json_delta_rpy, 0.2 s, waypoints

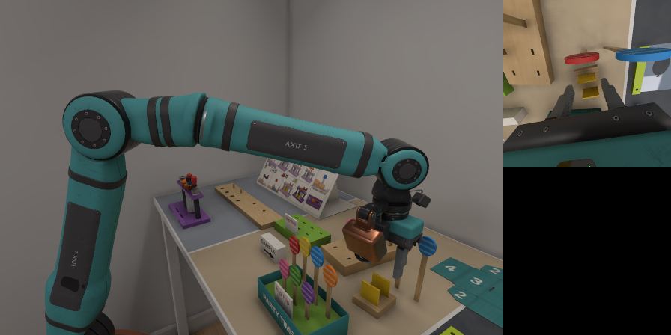R 512 -584 890, 0 0 -100, -23 -97 0, 50. Base. Camera -48 -721 1281, 71 63 -31, 66 -75 -4

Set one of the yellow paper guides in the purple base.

{"arm": {"position": {"x": 0.4, "y": 1.2, "z": -20.4}}}
